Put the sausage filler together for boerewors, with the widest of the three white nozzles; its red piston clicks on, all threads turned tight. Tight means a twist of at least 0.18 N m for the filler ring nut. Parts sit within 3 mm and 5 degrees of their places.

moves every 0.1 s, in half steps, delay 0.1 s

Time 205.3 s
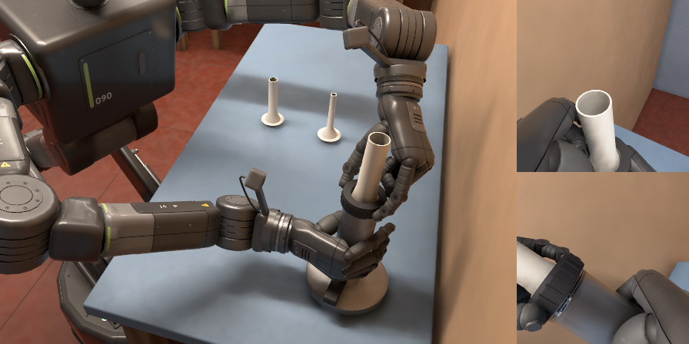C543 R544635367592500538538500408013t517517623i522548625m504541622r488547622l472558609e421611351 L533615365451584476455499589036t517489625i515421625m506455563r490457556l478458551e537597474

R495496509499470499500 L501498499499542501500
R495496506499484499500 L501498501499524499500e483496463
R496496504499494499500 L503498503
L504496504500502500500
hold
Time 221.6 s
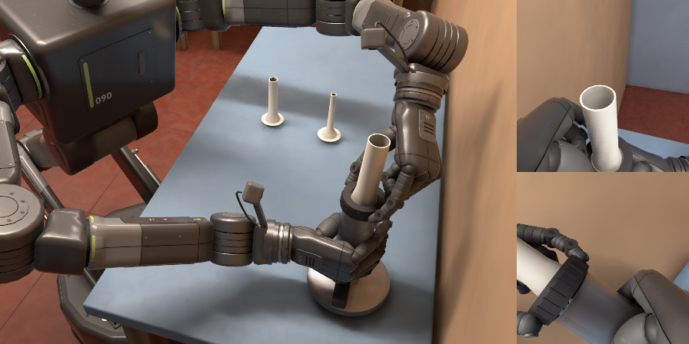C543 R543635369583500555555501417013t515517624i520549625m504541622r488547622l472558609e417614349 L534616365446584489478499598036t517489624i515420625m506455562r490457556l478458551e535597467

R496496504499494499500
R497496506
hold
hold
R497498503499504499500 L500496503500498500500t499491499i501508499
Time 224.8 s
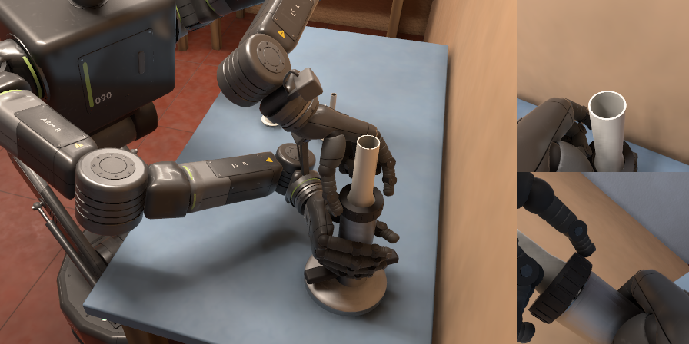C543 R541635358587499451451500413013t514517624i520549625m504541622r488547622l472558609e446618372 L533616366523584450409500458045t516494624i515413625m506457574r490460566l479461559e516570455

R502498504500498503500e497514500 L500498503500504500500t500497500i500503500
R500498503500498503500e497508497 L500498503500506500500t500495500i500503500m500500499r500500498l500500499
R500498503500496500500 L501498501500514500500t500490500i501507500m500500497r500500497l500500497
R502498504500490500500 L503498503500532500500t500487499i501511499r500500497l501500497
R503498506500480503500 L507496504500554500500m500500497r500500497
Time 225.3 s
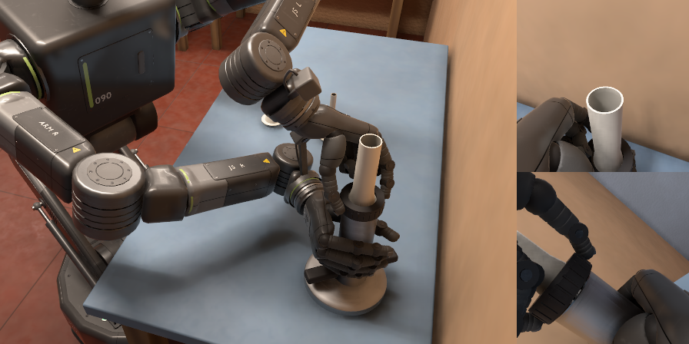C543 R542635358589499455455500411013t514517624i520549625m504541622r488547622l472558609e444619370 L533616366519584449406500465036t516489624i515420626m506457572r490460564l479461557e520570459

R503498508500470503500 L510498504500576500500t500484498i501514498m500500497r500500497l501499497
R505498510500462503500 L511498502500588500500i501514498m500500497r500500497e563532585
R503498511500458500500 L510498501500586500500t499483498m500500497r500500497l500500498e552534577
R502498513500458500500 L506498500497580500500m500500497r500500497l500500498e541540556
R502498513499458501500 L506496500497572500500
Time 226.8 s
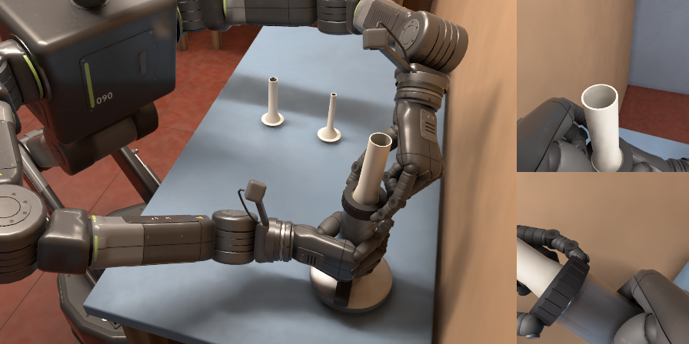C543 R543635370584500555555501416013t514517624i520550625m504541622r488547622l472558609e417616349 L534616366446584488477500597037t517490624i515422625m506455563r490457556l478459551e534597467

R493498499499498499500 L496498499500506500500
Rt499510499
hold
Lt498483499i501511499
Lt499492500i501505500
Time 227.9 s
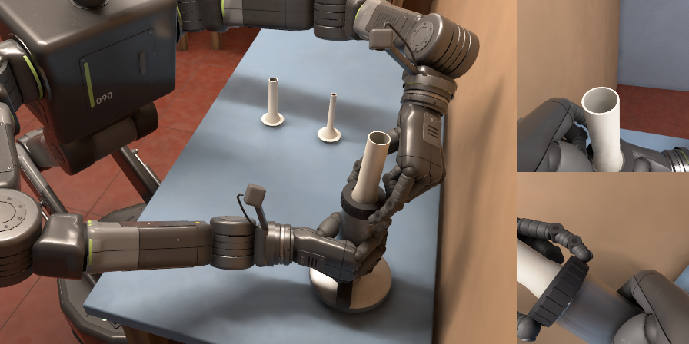C543 R543635370584501554554501416013t514517623i520549625m504541622r488547622l472558609e417614349 L534616365446583487476499597042t516494624i515419625m506455562r490457556l478459551e535596469

R497496492499538499500 L496496507500452497500t499502500m500501506r500502506l500502505
R497496492499542499500 L493496507500446500500t499499500m500500506r500501504
R498498490499544499500 L493496507499446501500m500500506r500503504
R498498490499546499500 L495496506500448500500t499498500m500501505r500502504l501500502e494454522
R495498490499548499500 L495496506500446500500m500501504e488448510
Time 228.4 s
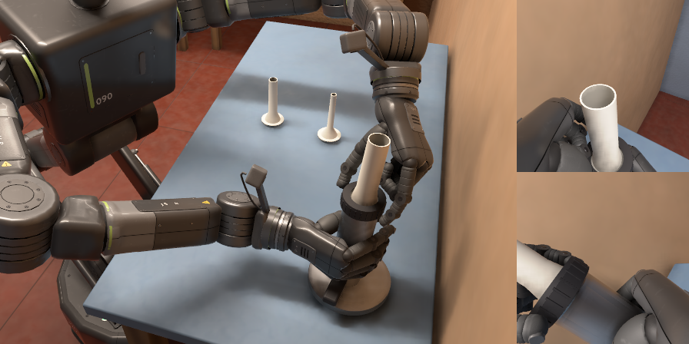C543 R544635366596501528528501404012t513518623i520549625m504541622r488547622l472558609e423611352 L534616365456584468441500581046t516495624i515413625m506456570r490459561l478461555e538589479

R494496492499546499500 L492496506500444500500l500500502e482448502
R495496490499546499500 L490498505500440500500r500500502l500500502
R495496493499546499500 L492498503500434500500
R495496493500546500500 L492498503499426501500r500499501l500500502
R494496495499546501500 L490496505499418501500e453460436
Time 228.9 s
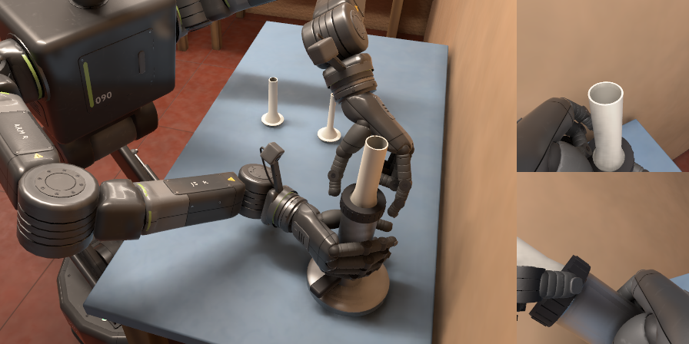C543 R543635362599500489489500401013t513518623i520549625m504541622r488547622l472558609e434613360 L534616366478584450408500540045t515494624i515413625m506457574r490461565l478461558e533576479

R493496493499546501500 L489496503500410500500e437462412
R491496495499542501500 L489496500500412500500e429474403
R493496496500538500500 L487498499500422500500l501500500
R496498499500528500500e529522537 L492500500501446501500
L496500502501474501500
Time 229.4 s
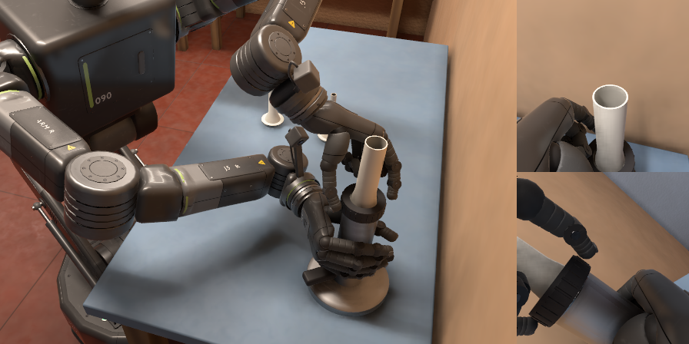C543 R541635358588500453453501412013t513517623i520549625m504541622r488547622l472558609e445618372 L533616366520583448407500463045t515494624i515413625m506457574r490460566l479461560e516568457

R497498503499506501500
hold
R500496503 Lt500498500i500501500
L499498501500502500500t500493500i500507500
R499496504499500501500t502510500e500510500 L499498501500504500500
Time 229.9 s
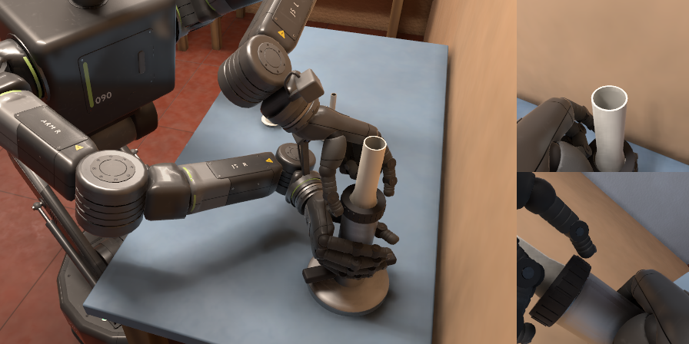C543 R541635358587500451451500413013t513517623i520549625m504541622r488547622l472558609e446619372 L533616366523584450410500457044t515494624i515413625m506457574r490460566l479461560e515569456

R499496504499498501500e497512497 L499496501500506500500t500494500l500500499
R500496503501496501500 L500496503500506500500t501491500i501507500m500500497r500500497l500500498
R502496504501492501500 L502496504500518500500t501485499i501512499l500500497
R500496506499488501500 L502498504500538500500m500500497r500500497
R503496508499478501500 L506498503500562500500t499483498i501514498m500500497r500500497l501499498e553508570
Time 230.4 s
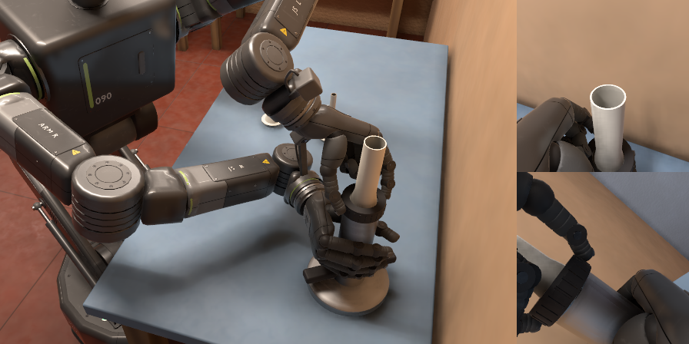C543 R541635358589500454454501411013t514517623i520549625m504541622r488547622l472558609e444620370 L533616366519584449407500464036t516489624i515420625m506457572r490460564l479461558e517569458

R505496510500466500500 L509498502499582501500m500500497r500500497l501499498
R505498510500466500500 L507496504500576500500t497484498m500500497r500500497l500499498
R503498508499474501500 L504496501499552499500t496484498i503514499m500500497r500500497l500500498e535522551
R497496500500506500500 L497498500500488500500
Lt493485498i503515499m500500497r500499498l500499498
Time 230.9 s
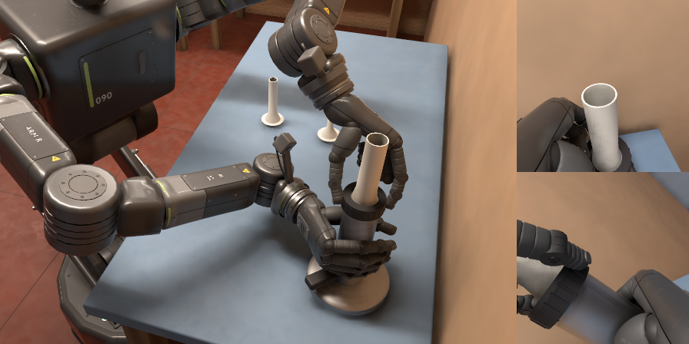C543 R543635361597500476476500403013t514517623i520549625m504541622r488547622l472558609e437618363 L534616366489584447402500519034t519487624i514420625m506457567r490460559l479460554e529573474

hold
Lt499486498m500499498r499499498l500499498
hold
L500498506
R496496499501500501500 Lt499482498i500517497m500499499r500498499
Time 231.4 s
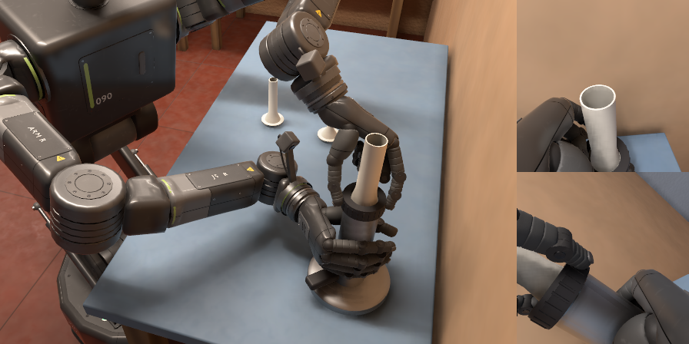C543 R543635360595499470470500405013t514517623i520549625m504541622r488547622l472558609e439619365 L533616366496584446400499507035t515487624i517420626m506456564r490459557l478458551e527571471

L500498506499508499500t500479497i501520496
L502498507499516499500
L505496507499522499500
L503496506500524500500
L502496504500526500500
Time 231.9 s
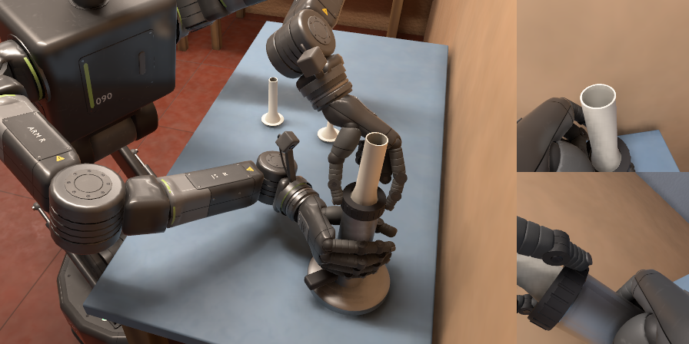C543 R542635360595499470470500405013t513517623i520549625m504541622r488547622l472558609e439618365 L534616366489583446402499518035t518488624i516421625m506455563r490457556l478458551e530573475

L502496504499526499500t495478497
L502496504499520499500
L500496503500514500500t492479496
L500496503500510500500
L500496503500510500500
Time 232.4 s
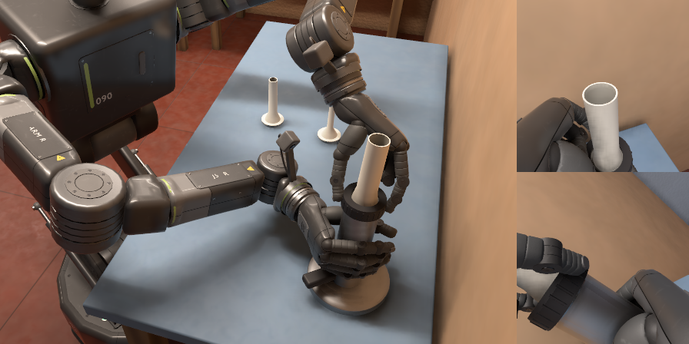C543 R542635359595500469469500405013t513517623i520549625m504541622r488547622l472558609e439618365 L534616366481583448406500533035t519488625i515420625m506455563r490457556l478458551e532576478

R499496501500496500500 L500496503500510500500
L499496501499510499500t492479496
L499496501499510499500
L499496501500510500500t491478496
R499498501501496501500 L499496501500508500500e501502501
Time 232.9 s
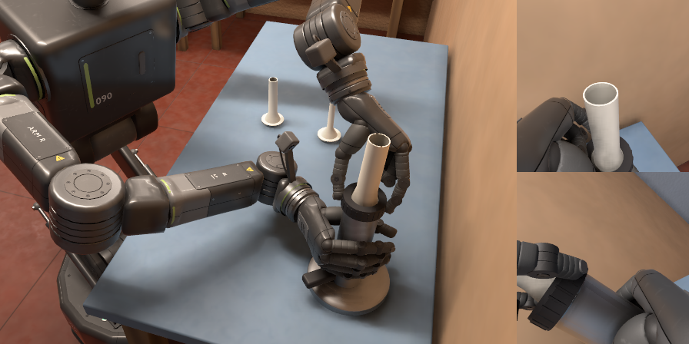C543 R542635359595499470470500405013t513517623i520549625m504541622r488547622l472558609e439618365 L534616366478583449408500539035t519488625i514420625m506455563r490457556l478458551e533577479

L499498501500510500500e500498503
R497496500500498500500 L497498500500498500500e501506496
L499496501500496500500t491479496i504521497e501508493
R499496501
L499498501
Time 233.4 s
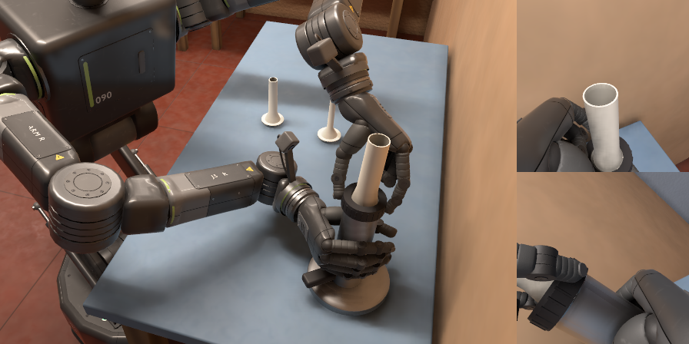C543 R542635359595499470470500405013t514516623i520549625m504541622r488547622l472558609e439619364 L534616366477583450408499540035t517488625i515420625m506455563r490457556l478458551e533577479

hold
Rt502508500i499487495m500501501 Lt495487498i502513499
Rt502506500i499488495m500502501 L497498503499500499500t499498500i500502500
Rt502505500i501488495m500502501 Lt500501500i500499500
Rt501505501m500502501 Lt500501500i500499500
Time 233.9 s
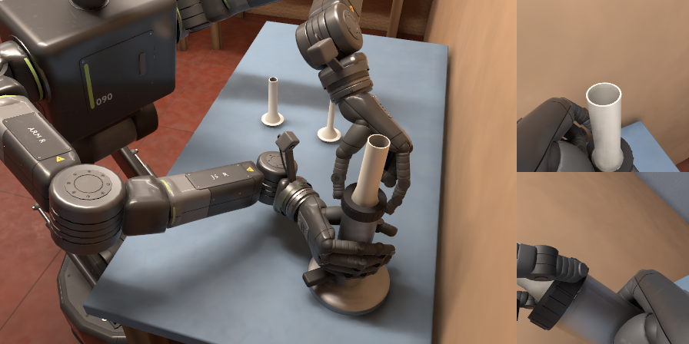C543 R542635360595499470470500405017t514514623i517550625m504542623r488547622l472558609e439619364 L534616366478583449408499539037t517489625i515419625m506455563r490457556l478458551e533577479

Ri502490497 Lt499501500i500498500
Rt501505500i499492497 Lt499502500i500498500
Rt501506500i498492497 Lt499507500i500493500m500501503r500502502l500501501
Rm500501500 Lt499509500i500491500m500502507r500501504l501503503
Rt501505500l500501500 Lt499507500m500502507r500503505l500502505
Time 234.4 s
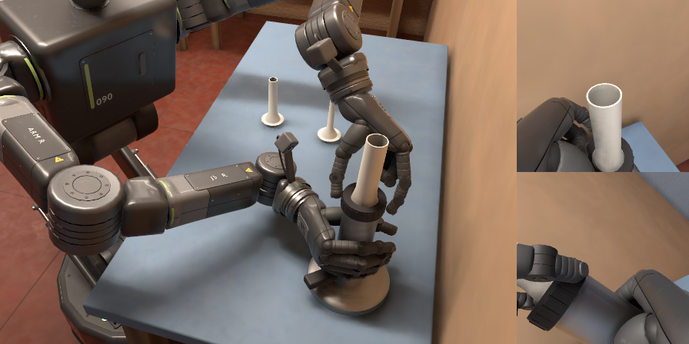C543 R542635359596499471471500404019t514513624i522551626m504544624r488547622l472558609e439619364 L534616366478583449408500539045t516495625i515413625m506456565r490458557l478459552e534577479

R497496500500502500500i499490496 Lt499503500m500500506r500501506l500501503
L499490504m500500505l500500502
Rt501505501 L505474515500502500500t500499500r500499503l501500502
L513460531500506500500m500500502r500500502
L522458547500512500500r500500502l500500502
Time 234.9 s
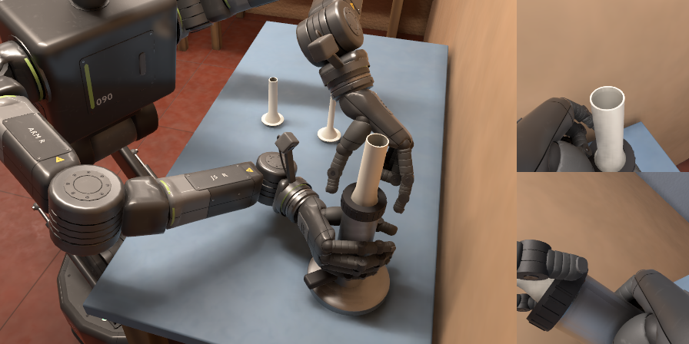C543 R542635359595499470470500405019t515512624i522548625m504544624r488547622l472559609e439619364 L534614367478583449408500540052t515499625i515408625m506457573r490460564l478461556e534577481

L531464558500514500500l500500502
L534472558500514500500r500500501e514508559
L528480547500512500500
L512490525
hold
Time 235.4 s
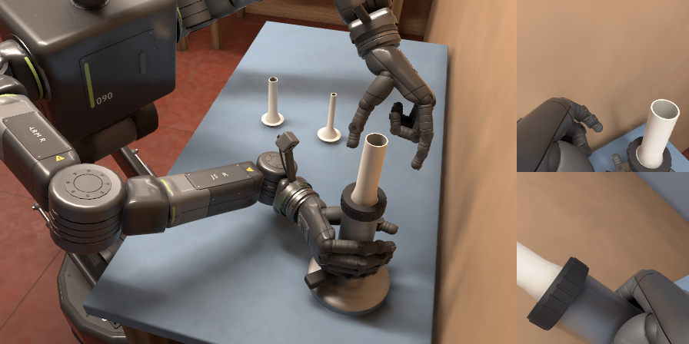C543 R542635359595499470470500405020t515511624i522549625m504544624r488547622l472559609e439618364 L542606380472583452413500550051t515498625i515408625m506457574r490460566l479461559e537578495

hold
hold
Rt502506500
hold
hold
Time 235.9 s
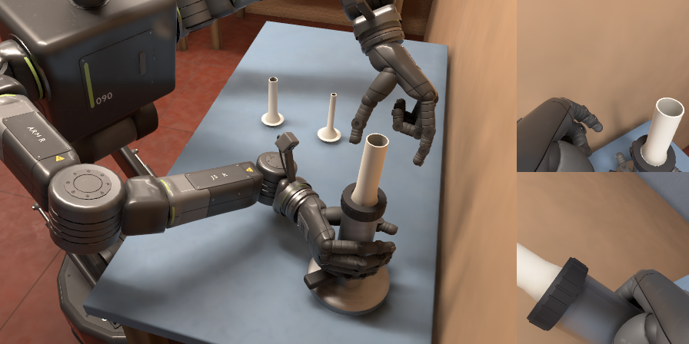C543 R542635359595499470470500405020t515512624i522549625m504544624r488547622l472559609e439619364 L543606381472583452414499550051t515498625i515408625m506457574r490460566l479461559e537578496

L494494500
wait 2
L497498500
hold
R497494497
R498494496504502498500
